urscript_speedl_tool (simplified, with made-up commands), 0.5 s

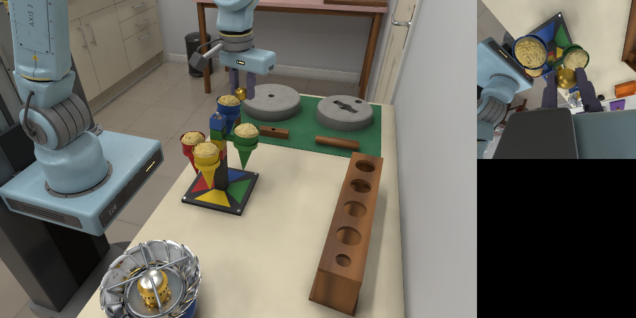R -10 308 640, 0 100 0, 83 0 -56, 27. Base. Camera 568, -2 61 79, 100 3 0

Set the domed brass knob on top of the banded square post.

speedl(in_tool([-0.066, -0.070, 0.029, 0.00, 0.00, 0.00]), a=5)
rq_move(254)
set_base([0.000, 0.000, 0.000])
